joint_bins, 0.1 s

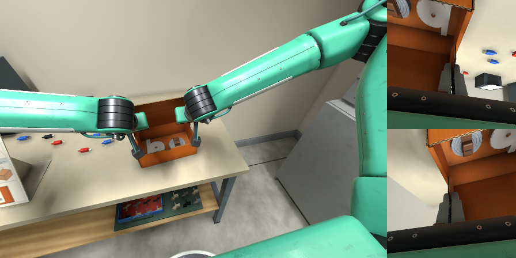R joints 123 30 -123 125 -119 63 -77, 577 -107 150, 64 2 -76, -1 100 2, 2. L joints 110 31 -108 124 -120 80 -76, 568 93 151, 63 5 -77, -10 99 -2, 3. Torso joints 481. Base. Camera 135 -19 527, 71 -17 -69, -23 -97 0

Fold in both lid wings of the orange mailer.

123 126 125 135 104 138 145 0 125 126 122 135 108 135 141 11 128 128 128 128
